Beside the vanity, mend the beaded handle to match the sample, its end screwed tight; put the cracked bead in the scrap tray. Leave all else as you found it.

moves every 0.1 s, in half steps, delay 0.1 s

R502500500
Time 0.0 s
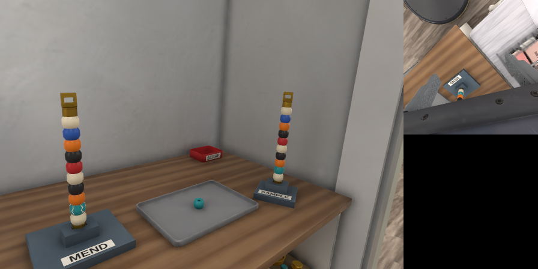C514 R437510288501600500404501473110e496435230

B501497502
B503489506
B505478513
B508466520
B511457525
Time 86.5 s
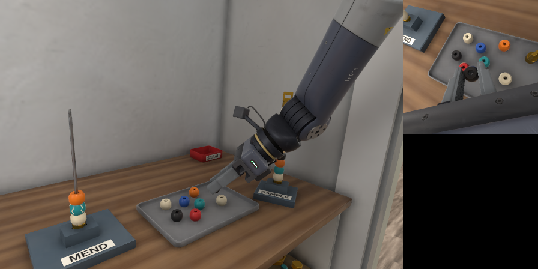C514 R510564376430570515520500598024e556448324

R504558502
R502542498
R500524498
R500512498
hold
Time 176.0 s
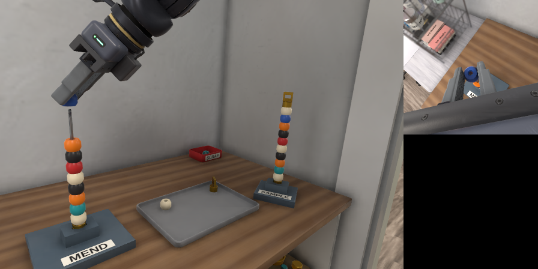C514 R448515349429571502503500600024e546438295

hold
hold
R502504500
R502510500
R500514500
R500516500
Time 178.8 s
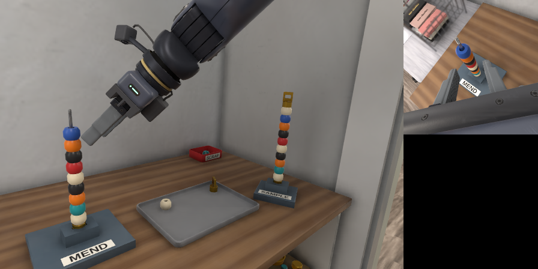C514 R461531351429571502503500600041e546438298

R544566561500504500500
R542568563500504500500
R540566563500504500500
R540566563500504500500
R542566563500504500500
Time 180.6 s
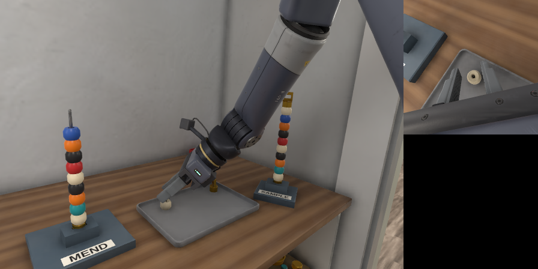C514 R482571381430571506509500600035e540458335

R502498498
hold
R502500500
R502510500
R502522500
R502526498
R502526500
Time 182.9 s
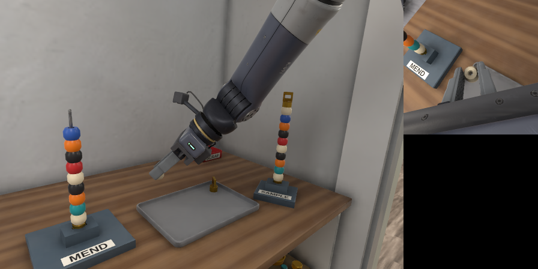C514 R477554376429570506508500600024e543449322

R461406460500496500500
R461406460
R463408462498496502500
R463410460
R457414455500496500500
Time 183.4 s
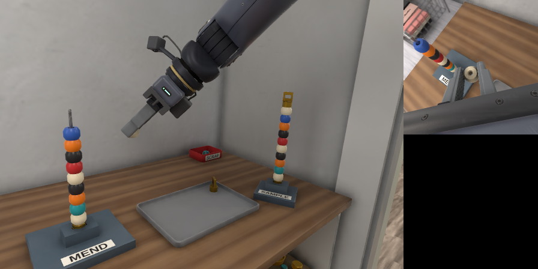C514 R468531367430571504505500600024e546440305

R450426449
R440450442
R436476438
R453500455
R476512476
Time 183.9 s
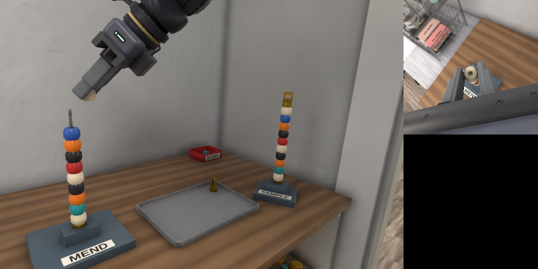C514 R454513354430571502503500600024e547438295

R493510490
hold
R502500500
hold
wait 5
R502504502
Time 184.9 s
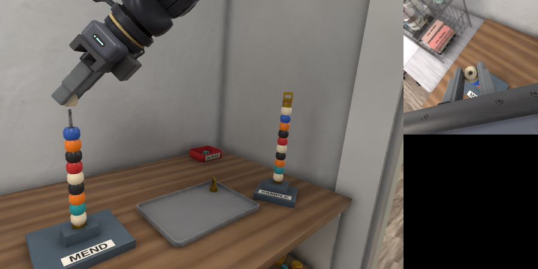C514 R449515349430571502503500600024e546438294

R502510502
R502514500
R502516500
R502526500
R502534500
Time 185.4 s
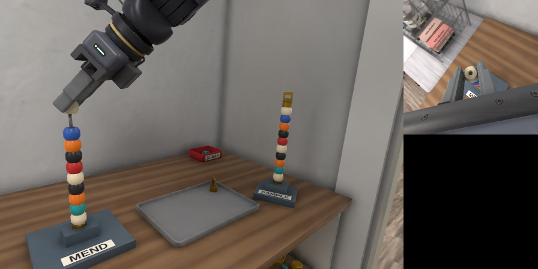C514 R449519349429571502503500600024e545438295

R502526500
R502514500
R502506498
hold
R502500500
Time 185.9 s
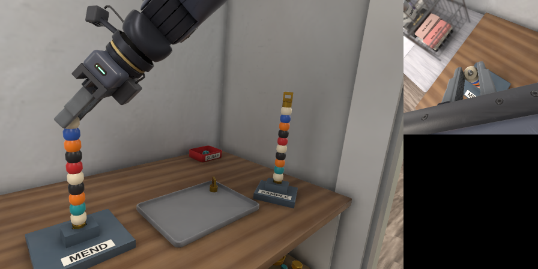C514 R449524349429571502503500600024e543439297

hold
R502500500500500500518
hold
hold
hold
R504498500
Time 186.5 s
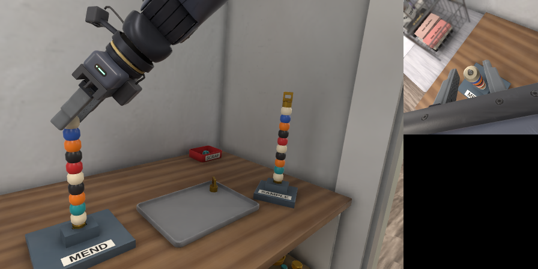C514 R449524349430571502503500600042e543439297

R518498499
R538498501500500500491
R561502508500498500500
R577508517502494496500
R579520539507478484500
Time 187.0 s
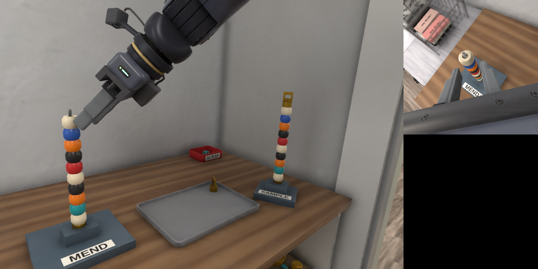C514 R456524349429571502503500600033e547438296

R574530559512460469500
R575538573513452461500
R577540579515452459500
R580540583515452461500
R578540583515452461500
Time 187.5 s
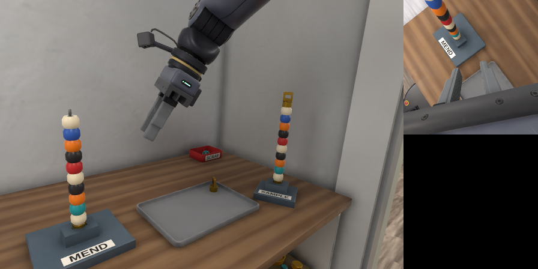C514 R477532365452587489468494595033e545441307

R578542583515450461500
R576546583517448461500
R572554581518450471500
R563560576517454485500
R561566576515452489500
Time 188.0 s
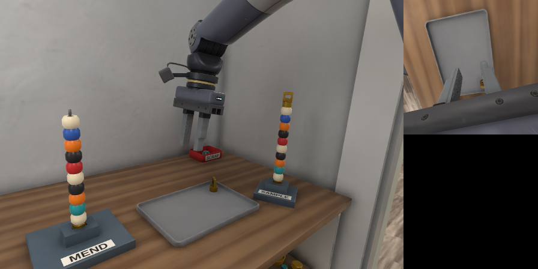C514 R499546389490599490425499566033e539451325

R557570572515452491500
R548570563515456491500
R542568551514462493500
R524556530508478495500
R511540511
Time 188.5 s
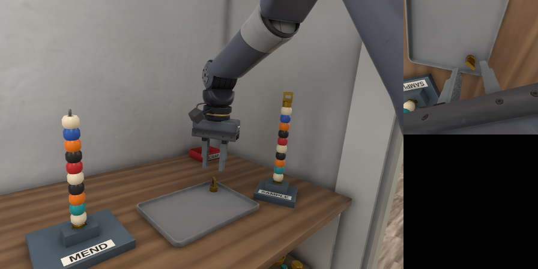C514 R512565405499600499405500532033e539461338

R502522502
hold
hold
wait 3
R500496496
hold
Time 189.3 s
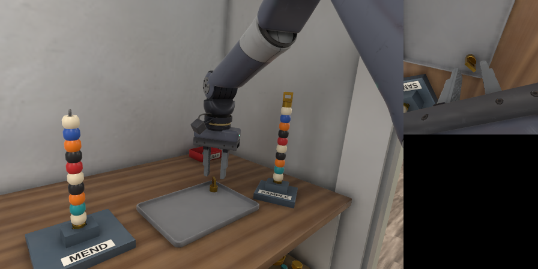C514 R513569406500600500405500531033e539464340

R500498498
hold
hold
R502510498
R504524498
R504532496
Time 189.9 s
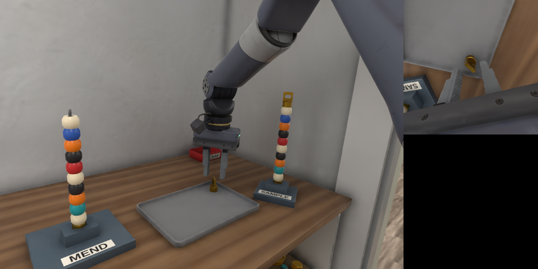C514 R512569406500600500405500531033e538464340

R502534496
R502532498
R502524498500500500467
R502512500
hold
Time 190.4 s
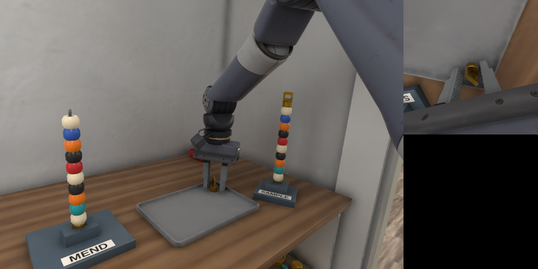C514 R513578406500600500405500531028e537467343

hold
R502498498500498500500
R502484498500490500500
R500464498500480500500
R500434498502464500500
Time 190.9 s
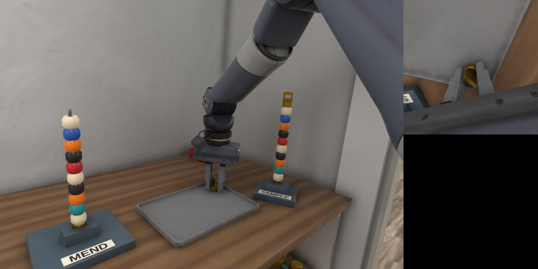C514 R513579405500600499405500530020e537467343

R496410494502450500500
R487400485500444500500
R474408474498440500500
R463422462500428500500
R453434455500416500500
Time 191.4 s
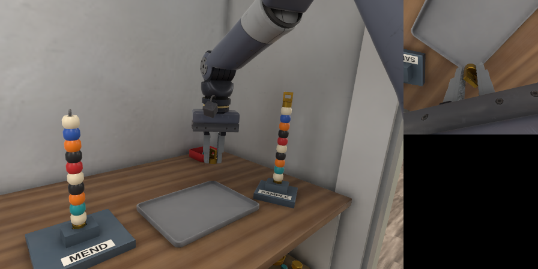C514 R510556403500600500401500483020e539458334

R444438446500412500500
R438438440500414500500
R436436438500414500500
R438438438500416500500
R438436438500416500500
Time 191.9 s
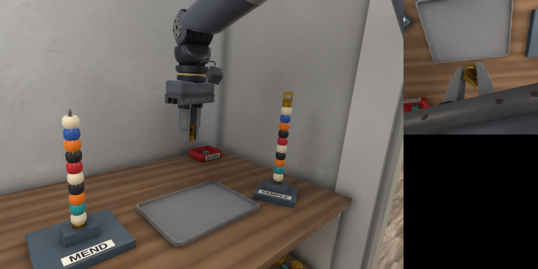C514 R494539389500600500443500418020e536450321

R438438440500416500500
R436440440500410500500
R440446440500410500500
R440454442500416500500
R438462442500422500500
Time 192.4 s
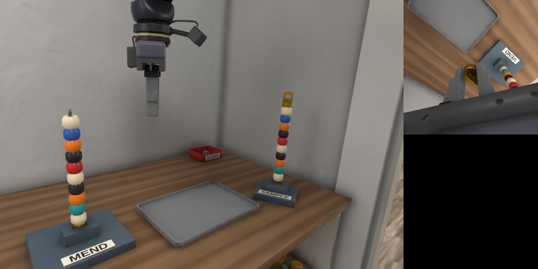C514 R477523372500600500521500402020e533446311

R434470436500430500500
R429474431500436500500
R427482431500436500500
R433492434500438500500
R455506455498456502500
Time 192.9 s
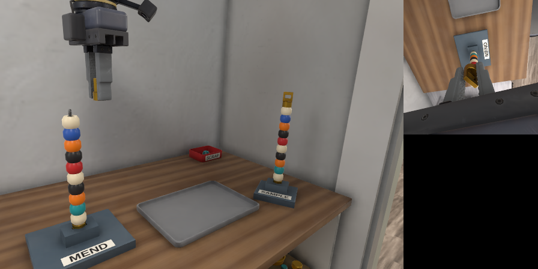C514 R457515355500600500577500436020e526447305

R478514477498478502500
R494512494
R500504498
R504498500500500500500
hold
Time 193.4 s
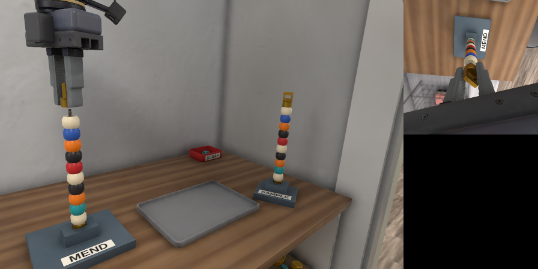C514 R450518349500600500589500454020e522449304

R504500500
R502506500
R502512500
R502516500
R504514500
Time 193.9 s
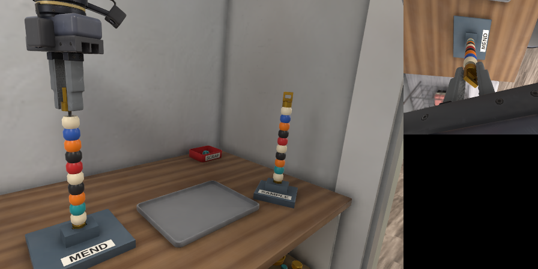C514 R450519349500600500589500454020e522449304

R504510500
R504504498500500500500
hold
hold
R504504498500522500500
R504504498500550500500
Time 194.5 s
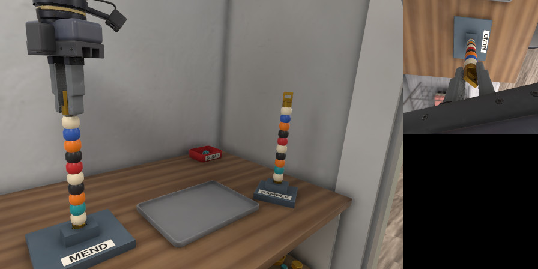C514 R450520349500600500589500454020e522449304

R504504498500578500500
R504504498498598500500
R504506498498608500500
R504506498498612500500
R504506498498612500500
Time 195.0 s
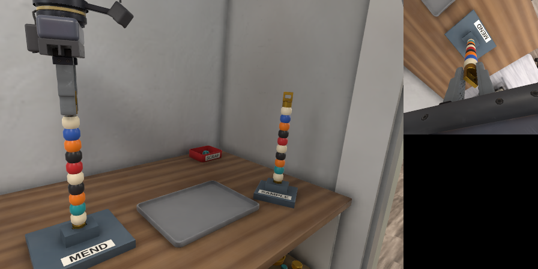C514 R450520349500600500526500403020e522449304

R504506498498612500500
R504506498498612500500
R504506498498612500500
R504506498498612500500
R504506498498612500500
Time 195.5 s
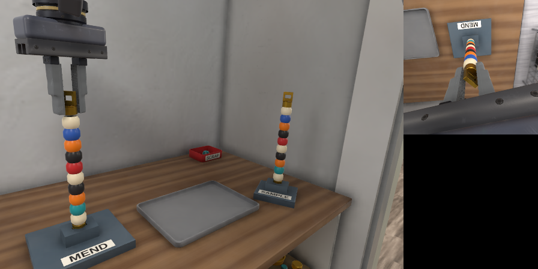C514 R450520349500600501438501422020e522449304

R504506498498612502500
R504506498498612502500
R504506498498612500500
R504506498498612500500
R504506498498612502500
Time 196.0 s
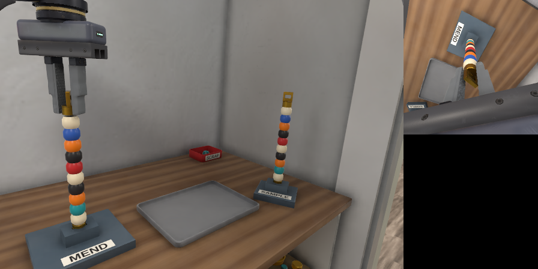C514 R450521349500600501403500523020e522449304

R504504498498612502500
R504504498498612500500
R504504498498612500500
R504504498498612502500
R504504498498608502500
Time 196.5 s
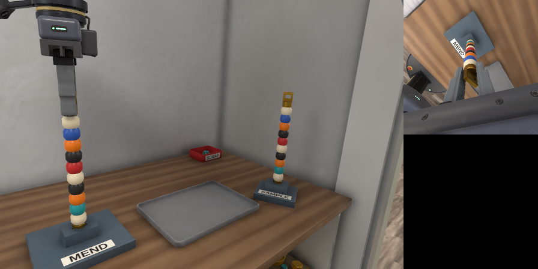C514 R450521349500600501470499595020e522449304

R504504498498590500500
R504504498498566500500
R504504498498536500500
hold
hold
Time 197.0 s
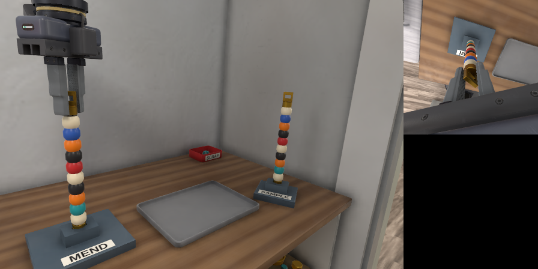C514 R450521349500600501529499596020e522449304

R504504498498500500510
hold
hold
hold
R502498500500498500500
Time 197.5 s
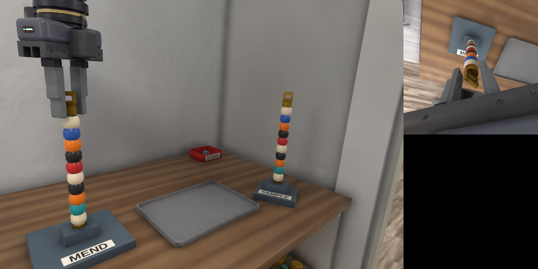C514 R451521349500600500529500596030e522449304

R502498500500476500500
R502498500500450500500
R502498500500418500500
R502498500502394500500
R504498500502384500500
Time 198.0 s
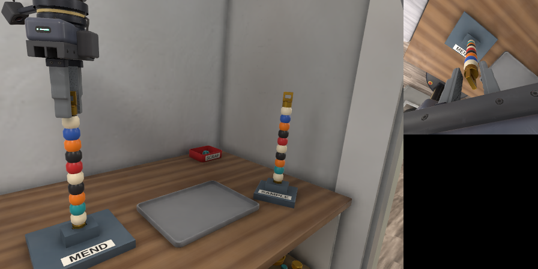C514 R450521349500600500483500598030e522449304

R504496500500382500500
R502498500500384500500
R502498500502380500500
R502498498502380500500
R502496500500382500500
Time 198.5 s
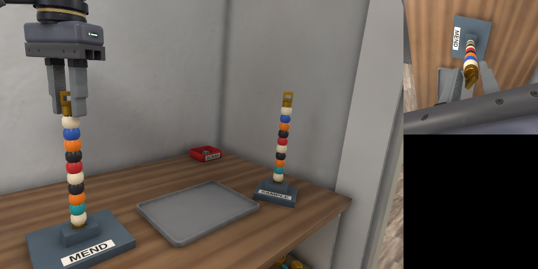C514 R450521349500600500408500540030e522449304

R502498500500380500500
R504498500502382500500
R504498500502384500500
R502498500502382500500
R502498500500380500500
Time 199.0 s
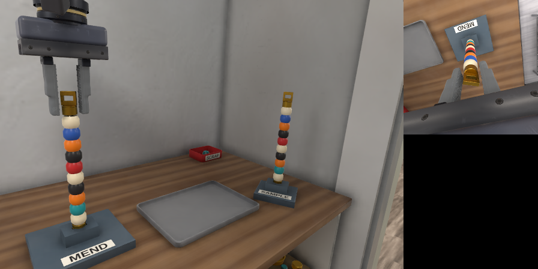C514 R451521349500600500430500428030e522449304

R502496500500380498500
R504496500502380500500
R502498500502382500500
R502498500502382500500
R502500500500382500500
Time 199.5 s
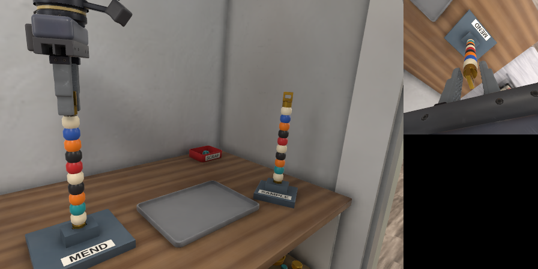C514 R451520349500600500534500406030e522449304

R504498500500380500500
R502498500502380500500
R502498500502382500500
R502498498502382500500
R502498500500382500500
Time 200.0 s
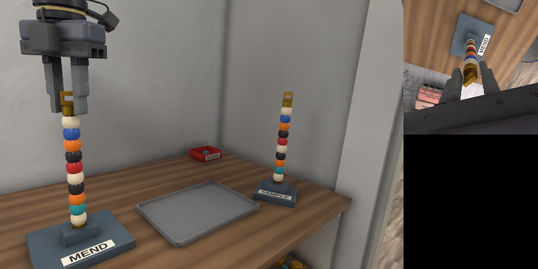C514 R450520349500600500597500477030e522449304

R502498500500386500500
R504498500500406500500
R504498500502432500469
R502498500500462502500
R502498500500488502500
